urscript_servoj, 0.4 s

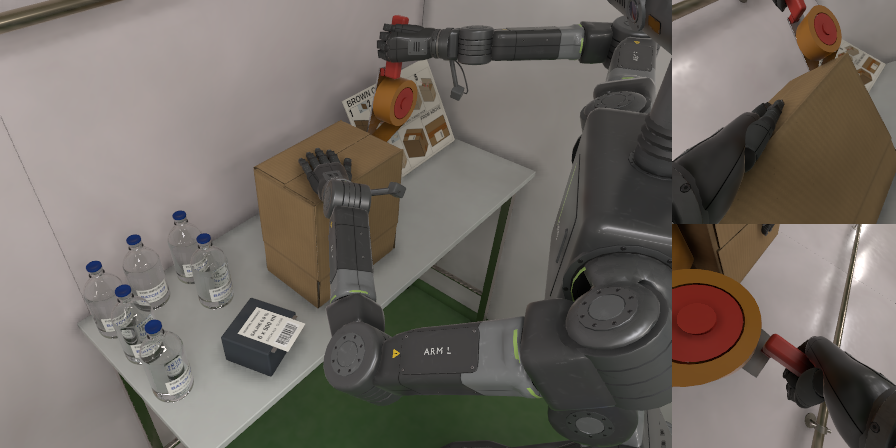R joints 69 99 -70 115 15 -22 -1, 484 -538 1218, 72 -66 -20, 68 73 7, 0, tips -3 44 118, 19 33 79, 5 35 72, -10 32 68, -19 31 77. L joints 54 0 -66 80 34 -40 18, 493 -231 1003, 25 -38 -89, -50 74 -45, 30, tips 54 -104 75, 26 -143 97, 3 -154 101, -19 -145 97, -40 -125 81. Torso joints 378. Base. Camera 152 640 1705, 28 -72 -64, -94 -35 -2
servoj([1.1985, 1.7349, -1.2220, 2.0093, 0.2645, -0.3797, -0.0132]) # right
rq_move(255) # right
set_thumb([-0.003, 0.044, 0.118]) # right
set_index([0.019, 0.033, 0.079]) # right
set_middle([0.005, 0.035, 0.072]) # right
set_ring([-0.010, 0.032, 0.068]) # right
set_little([-0.019, 0.031, 0.077]) # right
servoj([0.9509, -0.0077, -1.1573, 1.3917, 0.5921, -0.7050, 0.3073]) # left
rq_move(176) # left
set_thumb([0.054, -0.104, 0.075]) # left
set_index([0.026, -0.143, 0.097]) # left
set_middle([0.003, -0.154, 0.101]) # left
set_ring([-0.019, -0.145, 0.097]) # left
set_little([-0.040, -0.125, 0.081]) # left
set_torso([0.378])
set_base([0.000, 0.000, 0.0000])

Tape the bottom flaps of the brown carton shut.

servoj([1.1709, 1.7266, -1.0885, 2.0017, 0.4854, -0.4048, -0.1127]) # right
set_thumb([0.001, 0.058, 0.114]) # right
set_index([0.019, 0.032, 0.076]) # right
set_middle([0.005, 0.038, 0.065]) # right
set_ring([-0.010, 0.033, 0.062]) # right
set_little([-0.016, 0.028, 0.069]) # right
servoj([0.9538, -0.0139, -1.1823, 1.3560, 0.6166, -0.7254, 0.2867]) # left
rq_move(216) # left
set_thumb([0.057, -0.102, 0.077]) # left
set_index([0.026, -0.136, 0.104]) # left
set_middle([0.004, -0.148, 0.108]) # left
set_ring([-0.017, -0.140, 0.103]) # left
set_little([-0.040, -0.123, 0.084]) # left
